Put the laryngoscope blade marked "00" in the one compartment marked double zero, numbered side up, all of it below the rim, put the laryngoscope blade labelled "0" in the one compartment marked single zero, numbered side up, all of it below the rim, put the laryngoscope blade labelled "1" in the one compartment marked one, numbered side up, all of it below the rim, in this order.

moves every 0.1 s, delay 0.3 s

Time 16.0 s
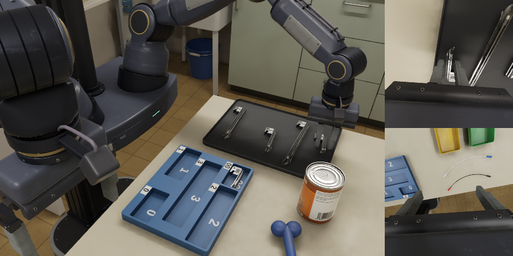C536 R461590319500600500442500418110e417524384 L584648428501600500407500537021e537557482

hold
hold
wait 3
L499499500499500500497
hold
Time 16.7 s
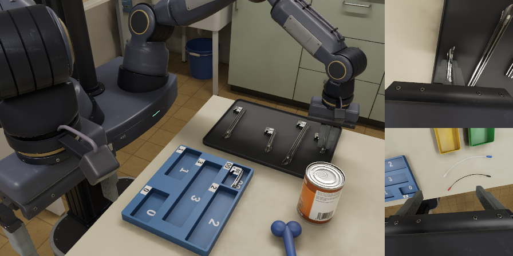C536 R461590319500600500442500418110e417524384 L584648428500600500407500537009e537557482

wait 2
L500491501
L498481500
L489474496
L477473491501501500500
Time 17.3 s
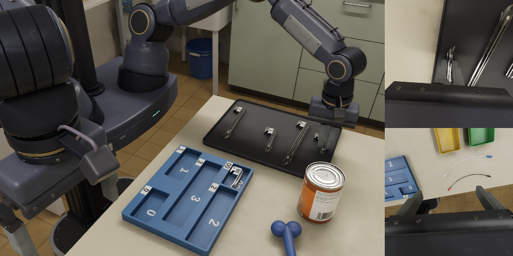C536 R461590319500600500442500418110e417524384 L584648428500600500407500537009e537556483

L465479484
L456488479500502500500
L452496477
L451499477500501500500
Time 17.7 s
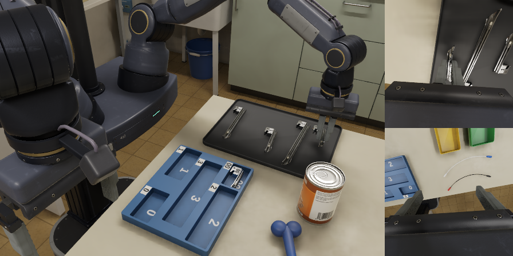C536 R461590319500600500442500418110e417524384 L578638425501600500407501538009e532549482

L451499477500501500500
L451499478500502501500
L451499478500502501500
L450500477
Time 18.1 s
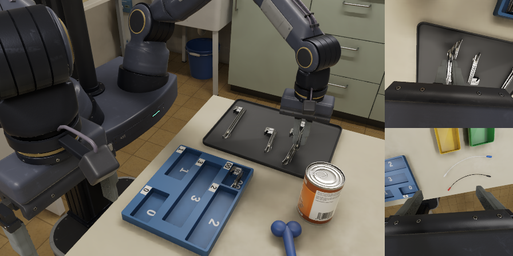C536 R461590319500600500442500418110e417524384 L558636415501600500408501539009e525543478

L451500477500501500500
L452499478500502500500
L451499478
L451499477500502500500
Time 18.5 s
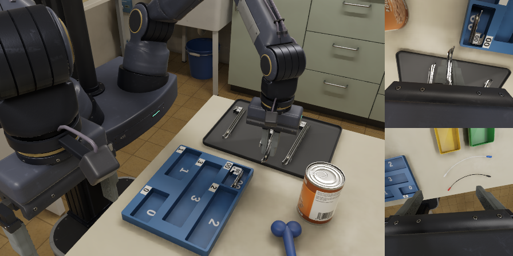C536 R461590319500600500442500418110e417524384 L538636405500600500409500541009e518540471

L452499477
L451499477500502501500
L452499478
L451499478
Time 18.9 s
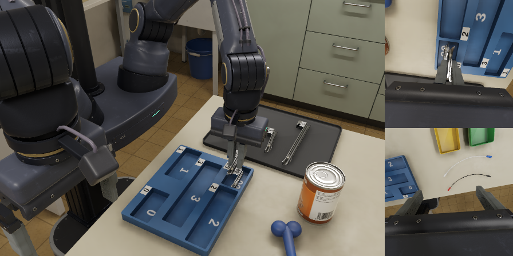C536 R461590319500600500442500418110e417524384 L520636397501600500410500543009e511540465

L451500477499502500500
L452503478
L456507480
L462510483500501500500
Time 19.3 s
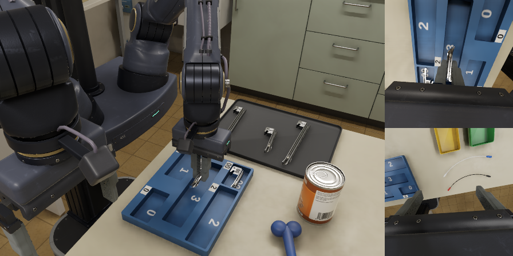C536 R461590319500600500442500418110e417524384 L497636386500600501411500545009e499542454

L473511488
L484509493e494511490
L493505497
hold
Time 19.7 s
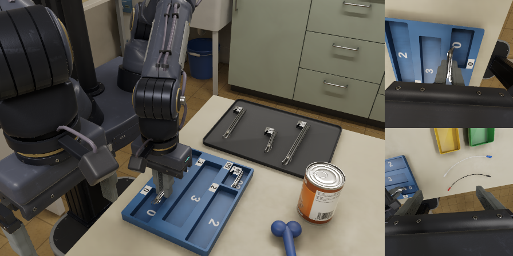C536 R461590319500600500442500418110e417524384 L479640377500600501412500547009e490547446

hold
hold
L499500502500501500500
L499502502499501500500
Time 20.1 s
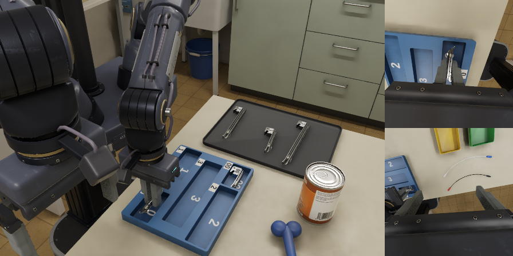C536 R461590319500600500442500418110e417524384 L477642376500600500412500547009e490548445

L499504502
L500504502
L500505502
L500505501
L500505501
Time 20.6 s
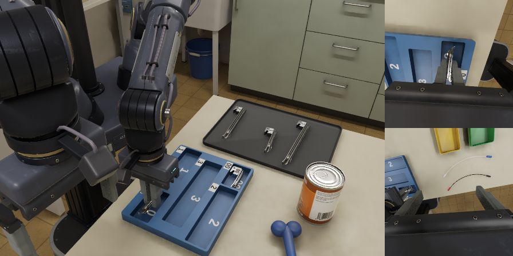C536 R461590319500600500442500418110e417524384 L476643376500600500412500548009e490548445

L500505501
L500505502
L500505502500500500504
L500503502
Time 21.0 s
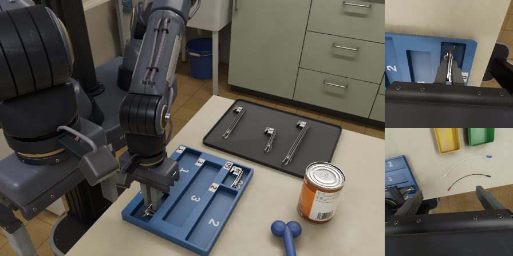C536 R461590319500600500442500418110e417524384 L476646376500600500412500548009e490550444

hold
hold
L499499501
hold
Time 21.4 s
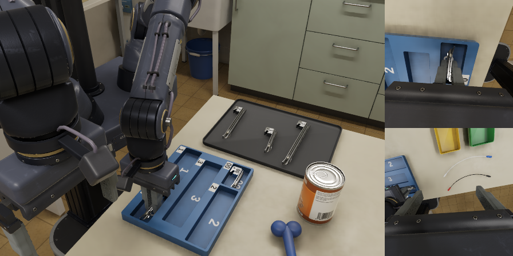C536 R461590319500600500442500418110e417524384 L477648376500600500412500548009e490550444

hold
hold
hold
hold
L500494501
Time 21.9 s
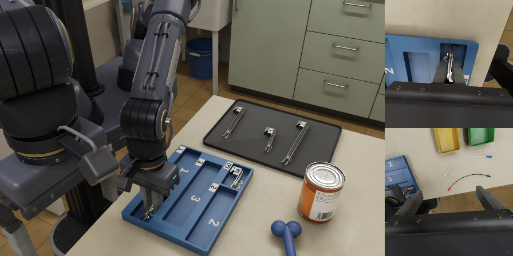C536 R461590319500600500442500418110e417524384 L476648376500600500412500548013e490550443

L500487501
L499479501
L502476503500500500509
L513478512
L527484523
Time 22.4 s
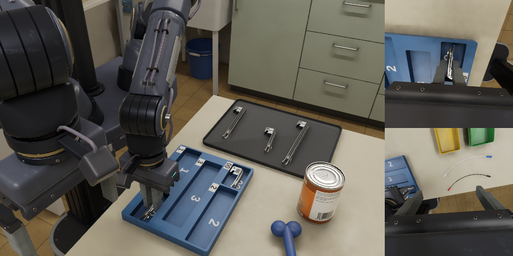C536 R461590319500600500442500418110e417524384 L476643376500600500412500548013e490548445

L539491532500499500500
L543496535500498500500
L546499537
L545499537500499500500
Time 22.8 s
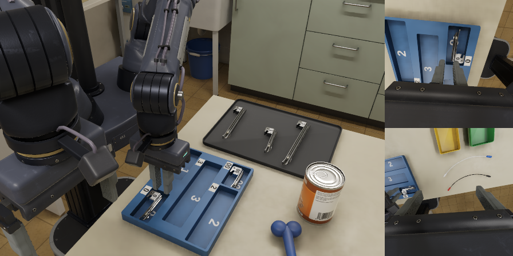C536 R461590319500600500442500418110e417524384 L486636384500600500412500547022e496541453

L545500537501498500500
L544499537
L546500538500498500500
L544499536
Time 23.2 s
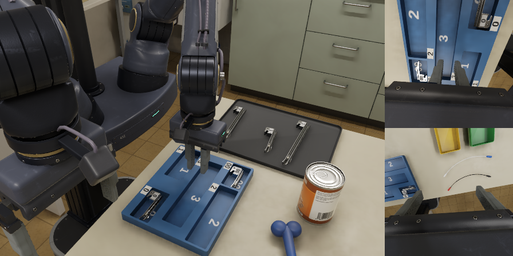C536 R461590319500600500442500418110e417524384 L503636396500600499411500546022e504537462

L544500536500499500500
L545500537501498500500
L546500538
L545499536500499500500
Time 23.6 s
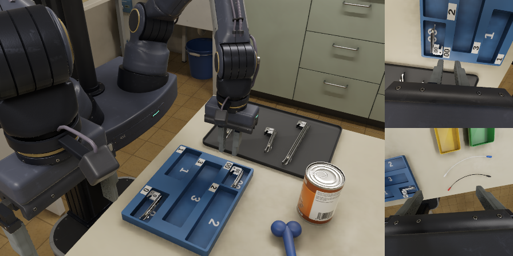C536 R461590319500600500442500418110e417524384 L524636413500600499410500543022e515533478

L542499534500499500500
L539500532500498500500
L528499524
L519499516
